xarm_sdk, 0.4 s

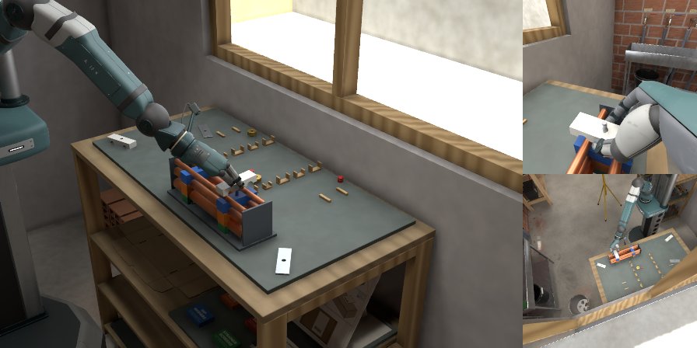R 595 465 145, 2 63 -78, 100 -3 1, 13, tips 15 27 124, 15 66 125, 6 45 63. Base. Camera 1658 -255 853, -71 53 -47, 60 80 -1
arm.set_servo_cartesian([595.3, 465.0, 145.5, 179.6, -38.8, 88.8])
arm.set_gripper_position(119)
arm.move_thumb(15.1, 27.2, 124.1)
arm.move_index(14.8, 66.5, 124.9)
arm.move_middle(6.3, 44.8, 62.7)
base.move(0.0, 0.0, 0.0)

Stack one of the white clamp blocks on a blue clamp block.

arm.set_servo_cartesian([595.4, 465.3, 136.0, 179.6, -38.9, 88.7])
arm.set_gripper_position(0)
arm.move_thumb(16.3, 44.6, 119.3)
arm.move_index(17.3, 49.6, 119.9)
